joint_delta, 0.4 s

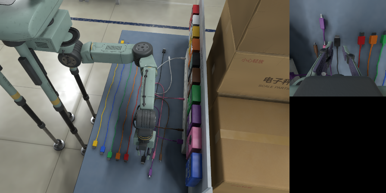R joints -7 95 86 92 -96 -84 7, 645 -391 45, -1 -17 -99, -100 6 0, 28. Torso joints 611. Base. Camera 693 -717 975, -8 56 -82, 99 14 0

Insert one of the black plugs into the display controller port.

R493480511506517514494500 B500500500
